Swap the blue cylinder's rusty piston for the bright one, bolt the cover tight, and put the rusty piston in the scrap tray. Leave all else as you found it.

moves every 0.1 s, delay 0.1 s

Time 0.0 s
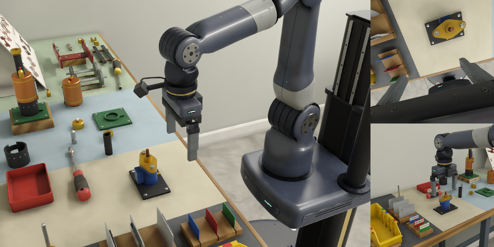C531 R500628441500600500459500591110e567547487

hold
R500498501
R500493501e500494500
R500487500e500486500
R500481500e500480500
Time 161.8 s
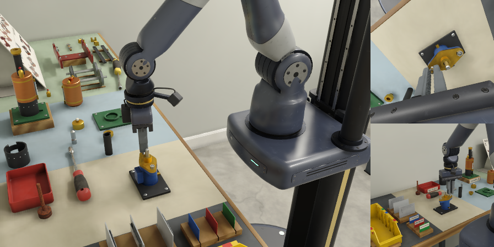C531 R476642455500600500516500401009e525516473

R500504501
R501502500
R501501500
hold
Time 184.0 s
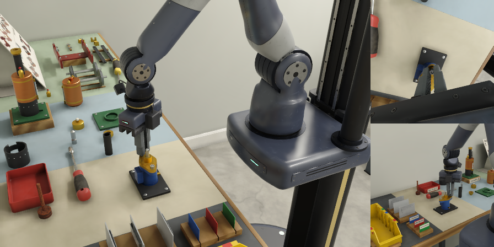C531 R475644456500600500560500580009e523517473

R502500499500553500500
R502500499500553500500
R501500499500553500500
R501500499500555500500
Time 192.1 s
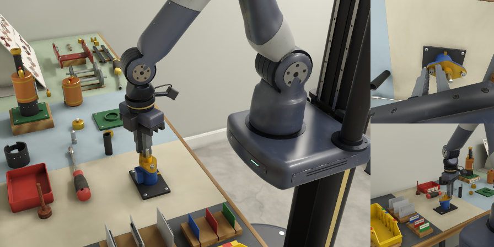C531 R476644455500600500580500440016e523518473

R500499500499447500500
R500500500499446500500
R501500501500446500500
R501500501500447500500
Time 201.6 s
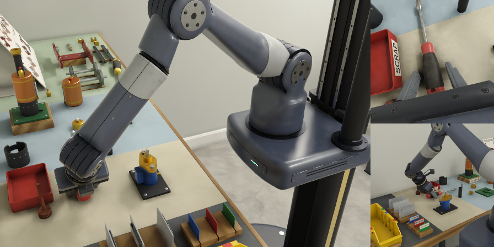C531 R438661440475581553591500542055e499551443

R501499501500500500460
R501499501500500500460
R501499501500500500463
hold
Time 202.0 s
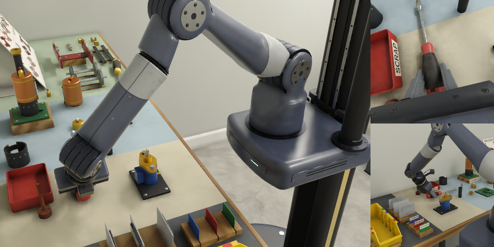C531 R438660440475581553591500542034e499551443

hold
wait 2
R501487501
R501475501
R500464501
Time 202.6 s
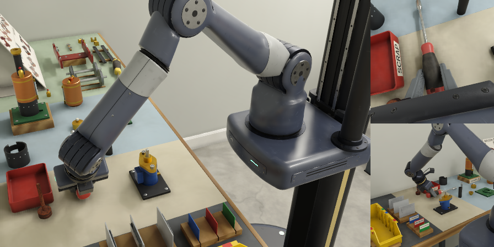C531 R438657440475581553591500542033e500550443

R500463501
R501476501
R501492501
hold
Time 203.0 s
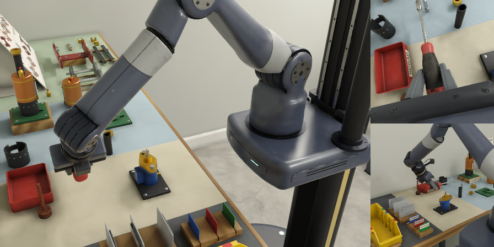C531 R438646440475581553591500542033e504542446

hold
R503481500498494499500
R505464500496487498500
R508461501494482497500
R509468501493478495500
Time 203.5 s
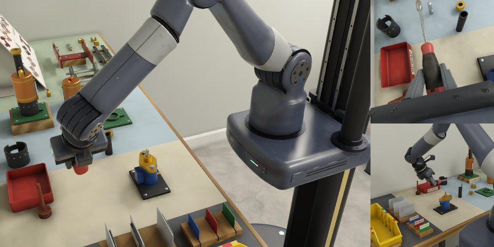C531 R439638440472583548586500551033e509535450

R509474500493476494500
R510477500494476493500
R510479500494476493500
R509481500495476492500
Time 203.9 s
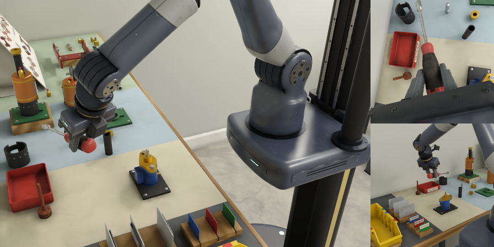C531 R443626440466590528564500577033e520523460

R509482500496476492500
R510483500496476492500
R510483500497476491500
R510484501498476491500
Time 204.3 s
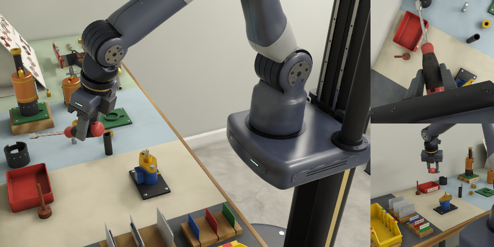C531 R447619439471595509532500595033e527517468

R510485501499476491500
R511486500500476491500
R511486500501475490500
R510486501501475491500
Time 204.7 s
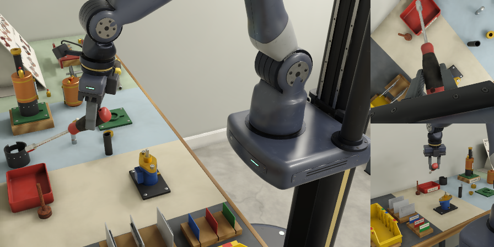C531 R451612439483598499496500600033e529515472

R510487502502476491500
R510487502503476491500
R510488501504476492500
R510488501504476492500
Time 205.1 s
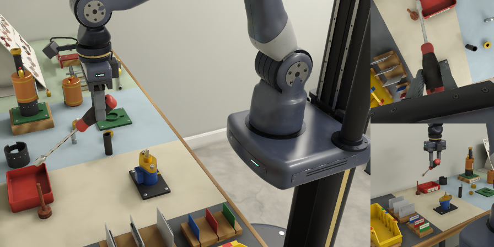C531 R456607440497600499460500592033e528515472

R510488502505476493500
R510488502506476493500
R510488502507476494500
R510489502507476494500
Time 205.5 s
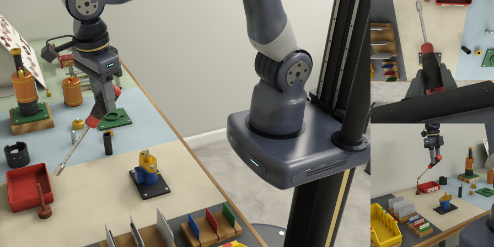C531 R460602440508599508430500571033e527516470

R510489502507476495500
R510490502508476495500
R509490502508476496500
R509490502508476497500
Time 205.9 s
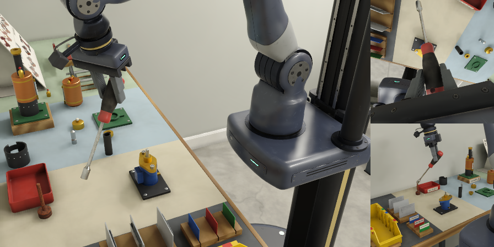C531 R464597441510597523409500541033e528516468

R509490502509476498500
R509491502509476499500
R509492502509476500500
R509492503509476500500
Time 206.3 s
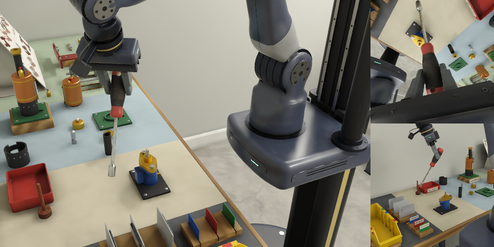C531 R467594441502592538400500506033e532515466

R508492502508476501500
R508493502508476502500
R508494502508476503500
R508494501508476503500
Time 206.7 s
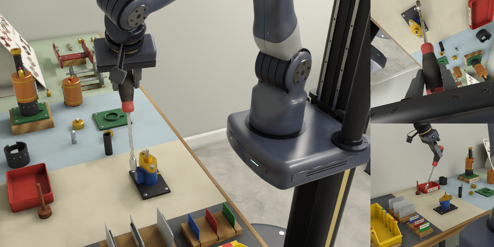C531 R471591442484586548405500469033e540512467

R508494501508477504500
R508495501507477505500
R508496501507476506500
R508496501506476506500
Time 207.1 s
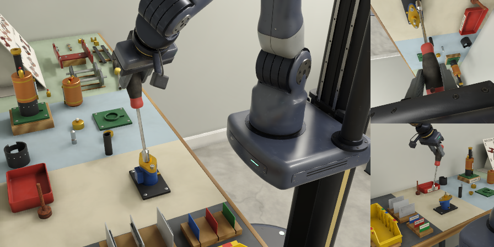C531 R474589442461579548422500438033e549509471

R508497501506476506500
R508499501505476507500
R508502500504476508500
R508506500503477508500
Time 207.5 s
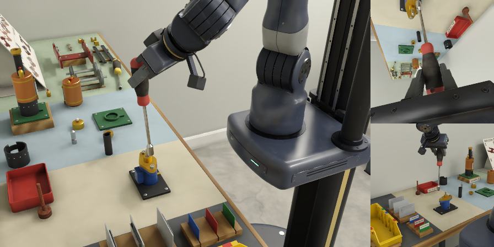C531 R478588442438569537449500414033e559507481

R506514500502483505500
R503519500501491503500
R501514500501496501500
hold
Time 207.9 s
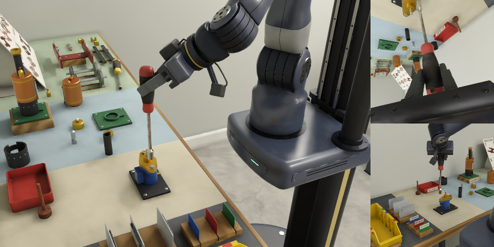C531 R480593442424562521473500404033e562507486

R500500501
hold
hold
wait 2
R499499501500500501500
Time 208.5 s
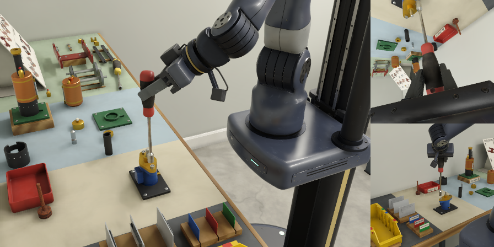C531 R480594442424562521474500403033e562507485

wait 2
R500500501
hold
R501502500501500499500
R502505499502500498500
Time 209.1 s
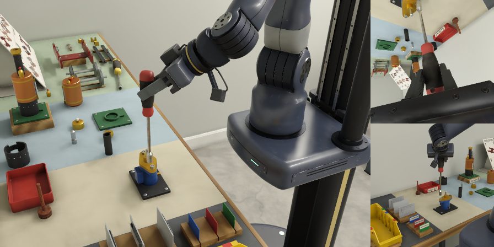C531 R480594442424561521474500403033e562507485

R502505499502500499500
R501503500
R500502500
hold
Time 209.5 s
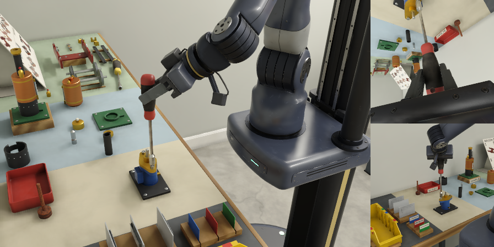C531 R481596441425562522474503404033e561507483

hold
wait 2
R500500501
R500502501
R500503501
